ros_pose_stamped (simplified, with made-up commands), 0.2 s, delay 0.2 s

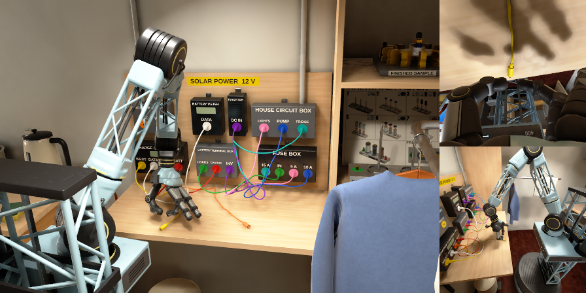R 470 -8 54, -32 -3 -95, -12 -99 7, 18, tips 0 -21 158, 30 125 157, 0 20 160, -30 124 157. Base. Camera -755 -720 836, 87 34 -35, 35 -94 -5
pose: {position: {x: 0.4703, y: -0.0079, z: 0.0543}, orientation: {x: 0.985, y: -0.063, z: -0.160, w: 0.023}}
gripper: {position: 0.0179}
thumb: {thumb_x: 0.0000, thumb_y: -0.0214, thumb_z: 0.1578}
index: {index_x: 0.0303, index_y: 0.1245, index_z: 0.1571}
middle: {middle_x: 0.0000, middle_y: 0.0197, middle_z: 0.1599}
ring: {ring_x: -0.0303, ring_y: 0.1245, ring_z: 0.1569}
base: {forward: 0.0000, left: 0.0000, turn_left: 0.000}

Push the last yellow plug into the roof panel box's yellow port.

pose: {position: {x: 0.4822, y: -0.0093, z: 0.0264}, orientation: {x: 0.994, y: -0.061, z: -0.091, w: 0.031}}
thumb: {thumb_x: 0.0000, thumb_y: -0.0216, thumb_z: 0.1572}
index: {index_x: 0.0303, index_y: 0.1248, index_z: 0.1569}
middle: {middle_x: 0.0000, middle_y: 0.0197, middle_z: 0.1597}
